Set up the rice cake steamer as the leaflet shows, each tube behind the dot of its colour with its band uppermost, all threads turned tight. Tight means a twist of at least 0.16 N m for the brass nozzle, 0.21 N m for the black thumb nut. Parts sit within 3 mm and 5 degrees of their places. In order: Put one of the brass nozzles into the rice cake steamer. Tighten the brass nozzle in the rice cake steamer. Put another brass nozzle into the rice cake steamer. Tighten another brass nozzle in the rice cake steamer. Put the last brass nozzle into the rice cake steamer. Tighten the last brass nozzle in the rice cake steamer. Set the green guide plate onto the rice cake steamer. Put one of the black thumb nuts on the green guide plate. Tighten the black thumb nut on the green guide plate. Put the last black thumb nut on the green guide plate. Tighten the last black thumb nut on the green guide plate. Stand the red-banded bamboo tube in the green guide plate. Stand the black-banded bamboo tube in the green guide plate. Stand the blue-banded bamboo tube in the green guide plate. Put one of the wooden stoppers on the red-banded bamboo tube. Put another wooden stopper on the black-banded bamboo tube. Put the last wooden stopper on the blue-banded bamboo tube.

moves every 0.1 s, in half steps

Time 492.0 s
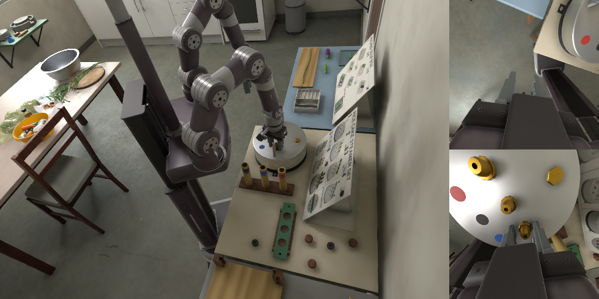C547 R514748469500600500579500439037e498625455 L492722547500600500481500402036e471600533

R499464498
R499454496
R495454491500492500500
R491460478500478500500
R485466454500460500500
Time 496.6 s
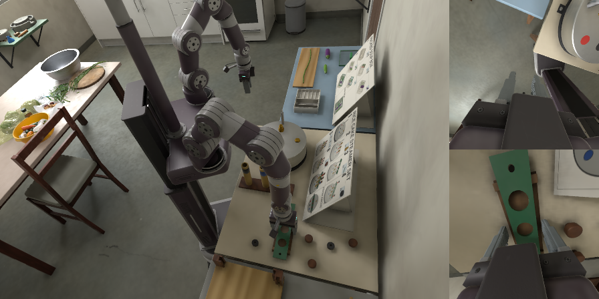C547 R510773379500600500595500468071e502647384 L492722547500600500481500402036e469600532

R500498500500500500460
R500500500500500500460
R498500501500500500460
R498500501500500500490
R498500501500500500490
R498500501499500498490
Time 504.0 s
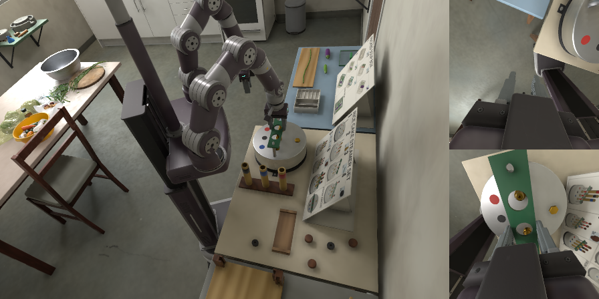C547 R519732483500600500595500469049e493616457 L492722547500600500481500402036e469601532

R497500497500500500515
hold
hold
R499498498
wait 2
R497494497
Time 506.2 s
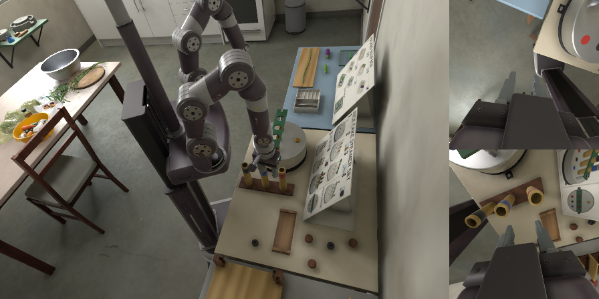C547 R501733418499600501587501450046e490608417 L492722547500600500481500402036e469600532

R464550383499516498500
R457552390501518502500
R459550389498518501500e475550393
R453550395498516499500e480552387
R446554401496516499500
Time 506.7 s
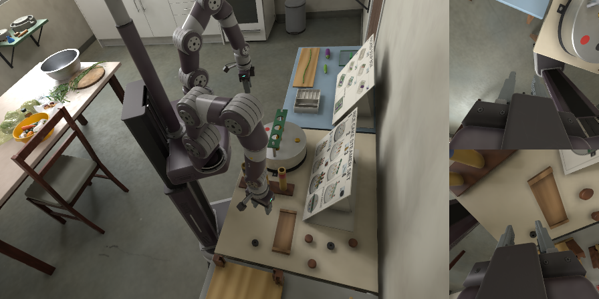C547 R490748388500600502578502437046e490621386 L492722547500600500481500402036e470600533

R445552406494520500500
R452544422496518499500
R463536444496512501500
R477530463496508501500
R489530482
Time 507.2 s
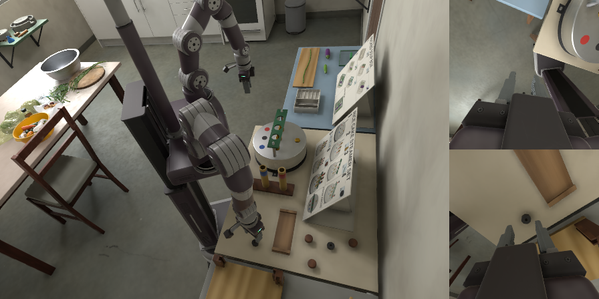C547 R479759369500600501569501427046e479633368 L492722547500600500481500402036e469600532

R496526493
R499518498
R498510501
hold
hold
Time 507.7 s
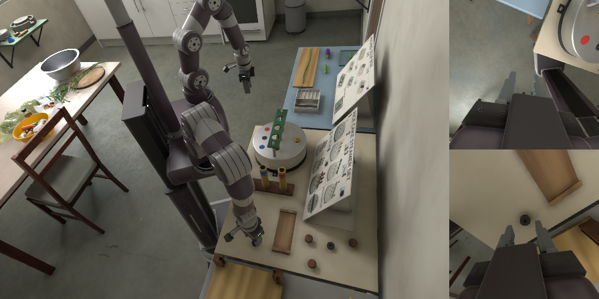C547 R478764368500600500568500427046e479637365 L492722547500600500481500402036e469600532

hold
hold
hold
R501498502
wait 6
R500508500
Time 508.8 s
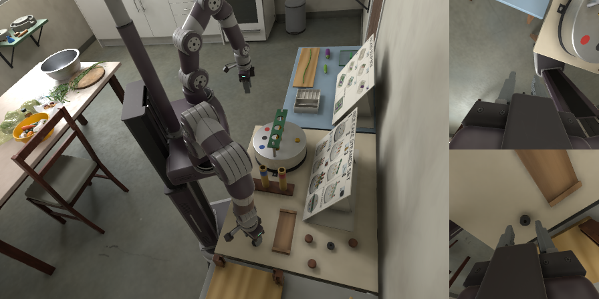C547 R479764368500600500568500427046e480637366 L492722547500600500481500402036e469600532

R499520498
R499534496
R499542498500502500500
R498534501
R498520501
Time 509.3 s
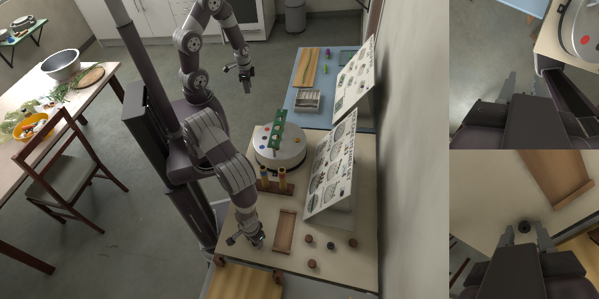C547 R479773368500600500568501427046e481646363 L492722547500600500481500402036e469600532

R498508501
R499502502
hold
R500498500500500500460
R500500500500500500460
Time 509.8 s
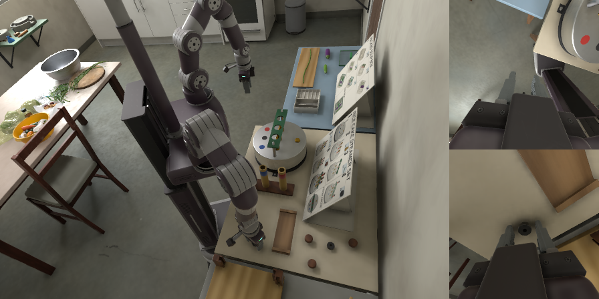C547 R479774368500600500568500427046e481648363 L492722547500600500481500402036e469600532

R500500500500500500460
R498500501500500500490
R498500501500500500490
R498500501500500500490
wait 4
R500492500
R501482502500498500500
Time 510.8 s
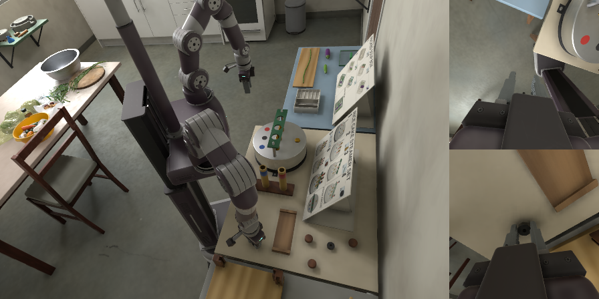C547 R479773367500600500568500427026e481647363 L492722547500600500481500402036e469600532

R505474511500490500500
R511468522500478500500
R523460541500460500500
R533454557499444498500
R543444575502428499500
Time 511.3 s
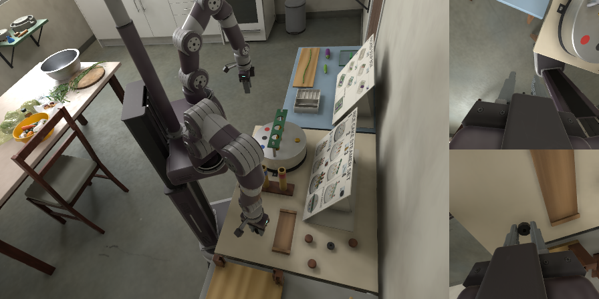C547 R484764376500600499586500449026e487638372 L492722547500600500481500402036e469600532

R549436588502416499500
R548432594502410499500
R545430595504410499500
R539428599504408499500
R534430601504408499500e496430607 Le499500498
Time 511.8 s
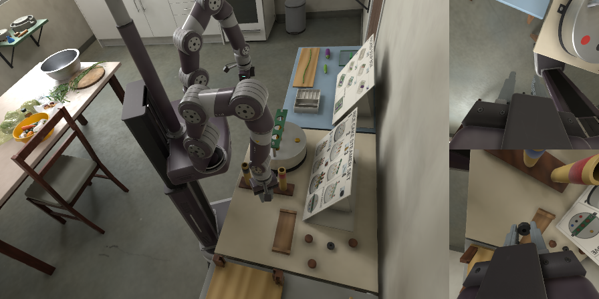C547 R497744404500600498593500536026e496619402 L492722547500600500481500402036e469600532

R528432602502408501500
R526434603502408501500
R526438605502410501500
R529438606500408500500e457454573 Le499500498
R527442613501406502500e467464564
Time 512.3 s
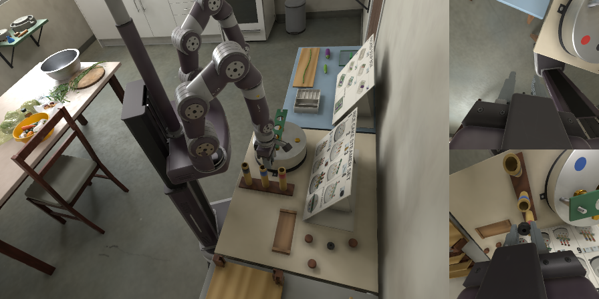C547 R505726433501600498533502594026e487603426 L492722547500600500481500402036e469600532

R527448613502408501500e469474551 Le499500498
R526454603505418503500
R521458588503430503500
R517472564502448501500
R512486542502466499500
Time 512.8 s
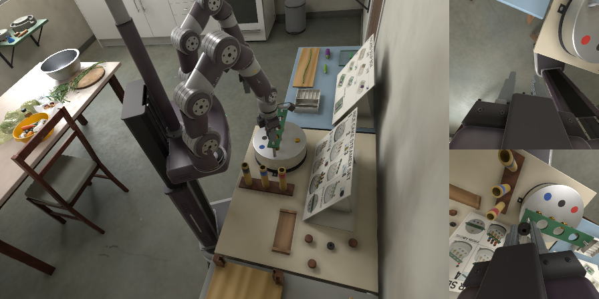C547 R510716456500600499470501595026e481599437 L492722547500600500481500402036e469600532

R507506523502482499500
R502520508502492499500
R500526500
R499522498
R498516499
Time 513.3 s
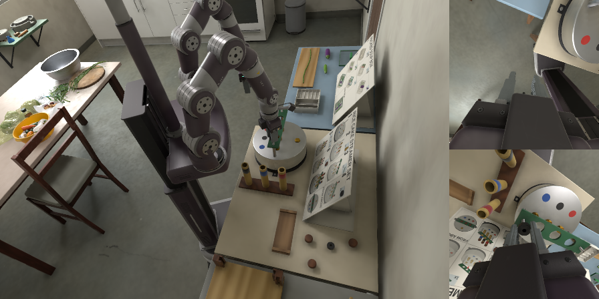C547 R511722458500600500465500594026e485602440 L492722547500600500481500402036e469600532

R498508499500500500500
hold
hold
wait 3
R497500497
hold
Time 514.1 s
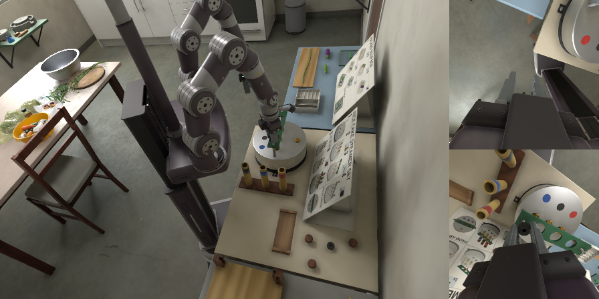C547 R511722458500600500464500593026e486603441 L492722547500600500481500402036e469600532

R499498496
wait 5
R498500499
R499504498
R499506498
R499508498
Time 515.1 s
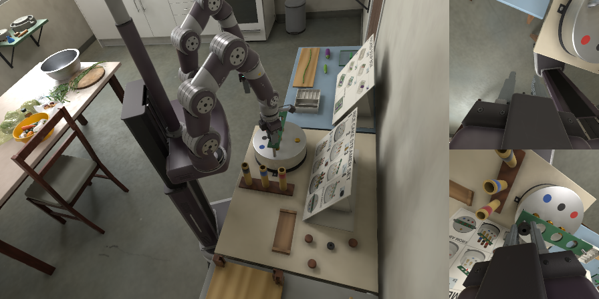C547 R511723458500600500465500593026e486604441 L492722547500600500481500402036e469600532

R499508498
R499508498
R498508499
R498508499
R498508499
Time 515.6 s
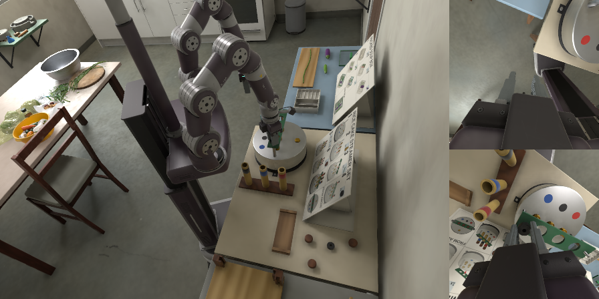C547 R511726458500600499464501593026e488605442 L492722547500600500481500402036e469600532

R498508499
R498508499
R498506499
R496504499
hold
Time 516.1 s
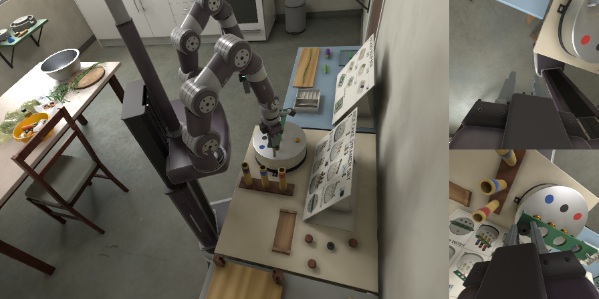C547 R511727458500600500465500593026e489606443 L492722547500600500481500402036e469600532

hold
R496504499500550500500
R496504499500600500500
R496504501500618500500
R496504501500620500500
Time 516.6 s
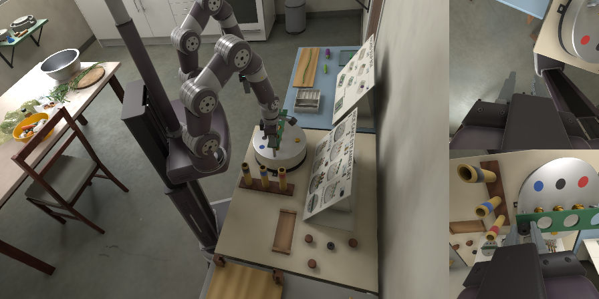C547 R511727458500600500532500595026e489606443 L492722547500600500481500402036e469601532

R498504501500620500500
R499504502500620500500
R499504502499620498500
R499504502499620498500
R499504502502620499500
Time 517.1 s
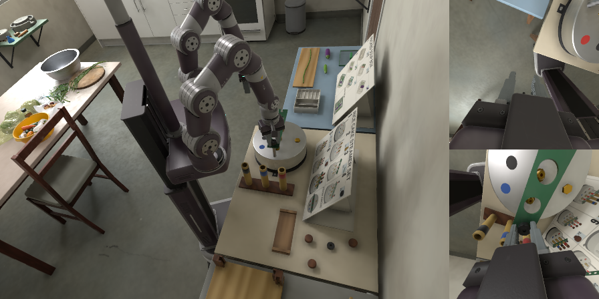C547 R511727458500600499599500512026e489607443 L492722547500600500481500402036e469601532

R501504502502620499500
R501504502502620499500
R502504501501620498500
R502504501499620498500
R502504501500620500500
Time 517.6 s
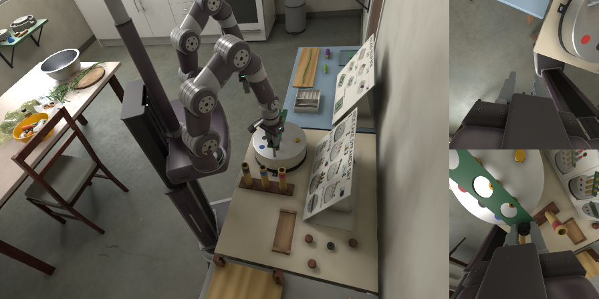C547 R511728458500600499554500416026e489607443 L491722547500600500481500402036e469601532

R502504501501620498500
R502504499501620498500
R502504499501620498500
R502504499500620500500
R501504498500620500500
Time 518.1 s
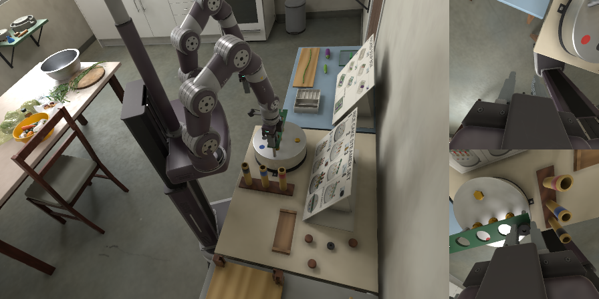C547 R511728458499600500448499414026e489607442 L492722547500600500481500402036e469601532

R501504498499620498500
R501504498499620498500
R501504498499622498500
R499504498499622498500
R499504496499620498500
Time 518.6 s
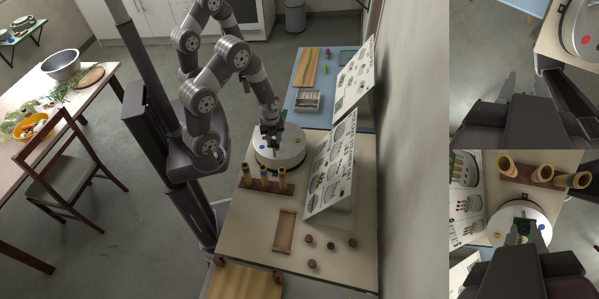C547 R511728458500600500400500510026e489607442 L492722547500600500481500402036e469600532

R499504496499620498500
R497504497499604498510
R497504497499520498509
R498504499500432500500
R499504498500390500500
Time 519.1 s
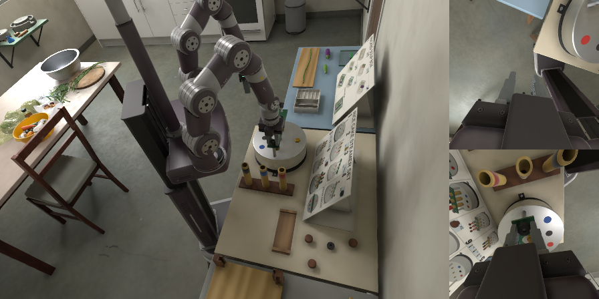C547 R511728458500600500404500527026e489607442 L492722547500600500481500402036e469600532

R499504498500380500500
R499504498500380500500
R499500498500380500500
R498498499500380500500
R498498499500382500500
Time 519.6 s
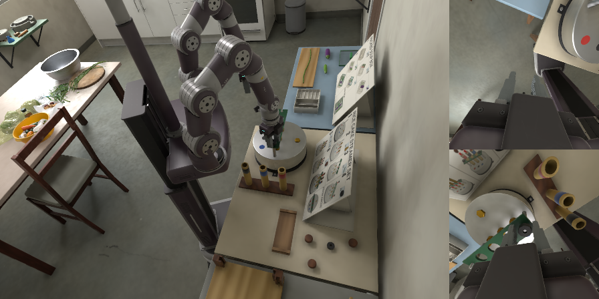C547 R511728458500600500434500424035e489607443 L492722547500600500481500402036e469600532

R498500499501382502500
R499500498501380502500
R499498498500380500500
R499498498500382500500
R498498499500382500500
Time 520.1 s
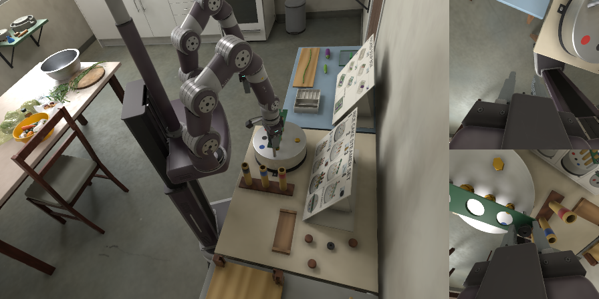C547 R512728458500600500539500408035e489607443 L492722547500600500481500402036e469600532

R498498499500382500500
R498498499500380500500
R499500498500380500500
R499500498500382500500
R499498498500382500500
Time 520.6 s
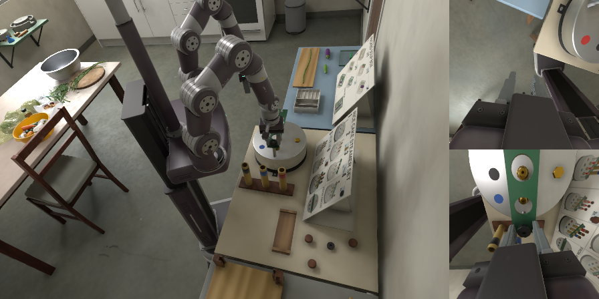C547 R512728458500600500600500496035e489607443 L492722547500600500481500402036e469600532

R498498499500380500500
R498500499500380500500
R497500497500382500500
R499498498500382500500
R499498498500380500500
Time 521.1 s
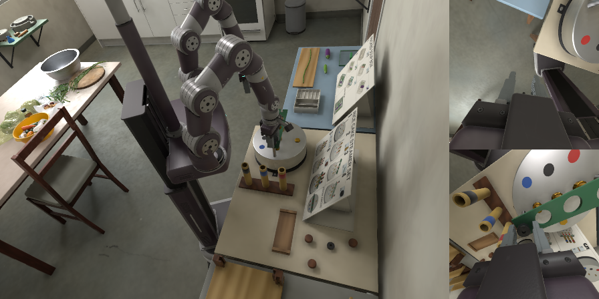C547 R512728458500600500547500588035e489607443 L492722547500600500481500402036e469600532

R498498499500380500500
R498500499500382500500
R498500499500398500464
R497498497500480500500
R499498498502570499500
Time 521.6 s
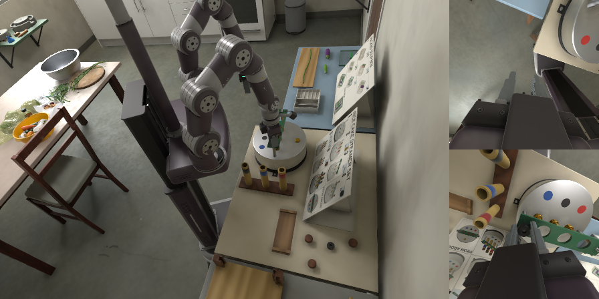C547 R511728458500600499487501599026e489607443 L492722547500600500481500402036e469600532

R498498501502614499500
R498498501500620500500
R498498501500620500500
R498498501499620498500
R498498501499620498500
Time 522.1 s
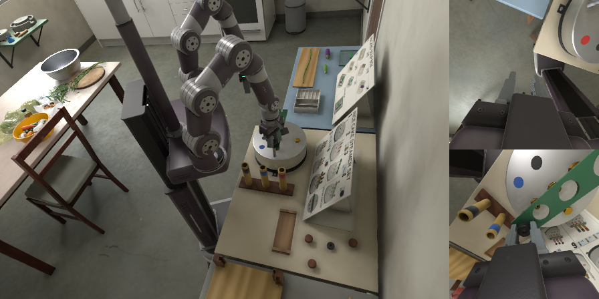C547 R511729458500600499583500555026e489607443 L492722547500600500481500402036e469600532

R498498501500620500500
R500498500502620499500
R500498500501620498500
R500498500499620498500
R500498500499620498500
